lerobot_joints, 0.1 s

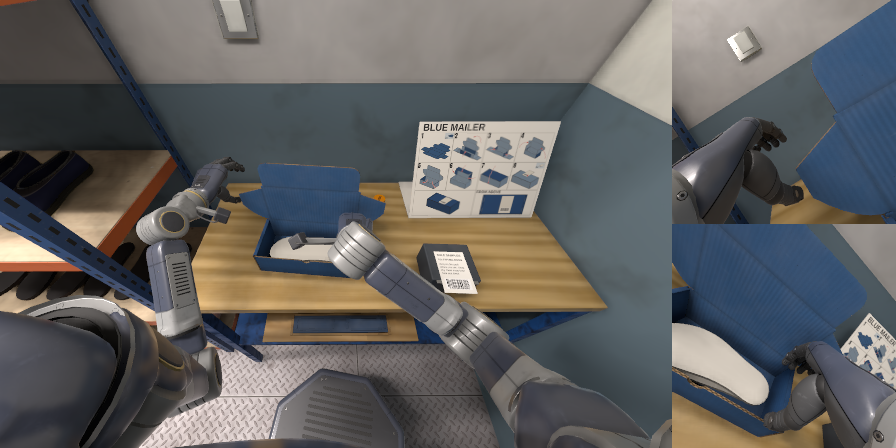R joints -1 41 -58 108 -3 -102 55, 445 45 109, 15 1 -99, 98 9 15, 77, tips 14 1 124, 21 92 126, 4 93 126, -13 92 121, -28 93 108. L joints 63 20 -31 106 49 -51 -25, 552 371 167, 67 -8 -74, -74 -6 -67, 71, tips 14 -4 125, 21 -89 125, 4 -90 125, -13 -90 122, -27 -91 108. Torso joints 531. Base. Camera 109 14 588, 63 11 -77, 17 -99 0
{"right_j1.pos": -1.2, "right_j2.pos": 40.5, "right_j3.pos": -58.4, "right_j4.pos": 107.9, "right_j5.pos": -3.1, "right_j6.pos": -102.4, "right_j7.pos": 54.5, "right_grip.pos": 80, "right_thumb_x.pos": 14.5, "right_thumb_y.pos": 1.0, "right_thumb_z.pos": 124.3, "right_index_x.pos": 21.1, "right_index_y.pos": 92.5, "right_index_z.pos": 125.6, "right_middle_x.pos": 4.5, "right_middle_y.pos": 92.9, "right_middle_z.pos": 125.7, "right_ring_x.pos": -12.7, "right_ring_y.pos": 92.4, "right_ring_z.pos": 121.4, "right_little_x.pos": -27.7, "right_little_y.pos": 92.8, "right_little_z.pos": 107.9, "left_j1.pos": 62.9, "left_j2.pos": 19.8, "left_j3.pos": -31.1, "left_j4.pos": 106.3, "left_j5.pos": 48.8, "left_j6.pos": -51.2, "left_j7.pos": -24.7, "left_grip.pos": 73, "left_thumb_x.pos": 14.4, "left_thumb_y.pos": -4.0, "left_thumb_z.pos": 124.9, "left_index_x.pos": 21.3, "left_index_y.pos": -89.5, "left_index_z.pos": 125.4, "left_middle_x.pos": 3.9, "left_middle_y.pos": -89.7, "left_middle_z.pos": 125.1, "left_ring_x.pos": -12.7, "left_ring_y.pos": -90.0, "left_ring_z.pos": 121.6, "left_little_x.pos": -27.3, "left_little_y.pos": -91.5, "left_little_z.pos": 108.4, "t1.pos": 531.4, "forward.pos": 0.0, "left.pos": 0.0, "turn_left.pos": 0.0}

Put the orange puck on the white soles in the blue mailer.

{"right_j1.pos": 12.0, "right_j2.pos": 34.6, "right_j3.pos": -62.3, "right_j4.pos": 116.4, "right_j5.pos": -4.4, "right_j6.pos": -99.2, "right_j7.pos": 46.4, "right_grip.pos": 80, "right_thumb_x.pos": 14.5, "right_thumb_y.pos": 0.9, "right_thumb_z.pos": 124.3, "right_index_x.pos": 21.1, "right_index_y.pos": 92.3, "right_index_z.pos": 125.7, "right_middle_x.pos": 4.5, "right_middle_y.pos": 92.8, "right_middle_z.pos": 125.7, "right_ring_x.pos": -12.7, "right_ring_y.pos": 92.6, "right_ring_z.pos": 121.4, "right_little_x.pos": -27.8, "right_little_y.pos": 94.1, "right_little_z.pos": 107.8, "left_j1.pos": 62.9, "left_j2.pos": 19.8, "left_j3.pos": -31.1, "left_j4.pos": 106.2, "left_j5.pos": 48.9, "left_j6.pos": -51.1, "left_j7.pos": -24.9, "left_grip.pos": 73, "left_thumb_x.pos": 14.5, "left_thumb_y.pos": -4.1, "left_thumb_z.pos": 124.9, "left_index_x.pos": 21.3, "left_index_y.pos": -89.1, "left_index_z.pos": 125.0, "left_middle_x.pos": 3.9, "left_middle_y.pos": -89.7, "left_middle_z.pos": 125.0, "left_ring_x.pos": -12.7, "left_ring_y.pos": -90.2, "left_ring_z.pos": 121.6, "left_little_x.pos": -27.2, "left_little_y.pos": -91.7, "left_little_z.pos": 108.7, "t1.pos": 532.1, "forward.pos": -0.1, "left.pos": 0.0, "turn_left.pos": 0.0}
